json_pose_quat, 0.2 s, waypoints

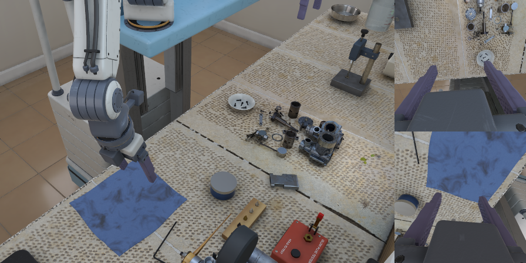R 538 -487 106, -6 28 -96, -98 -21 0, 63. L 608 78 304, 0 -1 -100, 0 -100 1, 80. Camera 928 -783 655, -46 58 -67, 77 64 3
{"right": {"position": [0.538, -0.487, 0.106], "rotation": [0.091, -0.770, 0.621, 0.111], "gripper": 0.063}, "left": {"position": [0.608, 0.078, 0.304], "rotation": [0.004, 1.000, -0.001, 0.000], "gripper": 0.080}}

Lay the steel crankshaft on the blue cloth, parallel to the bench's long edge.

{"right": {"position": [0.551, -0.426, 0.116], "rotation": [0.071, -0.826, 0.549, 0.107], "gripper": 0.056}, "left": {"position": [0.608, 0.130, 0.304], "rotation": [0.001, 1.000, 0.000, 0.000]}}
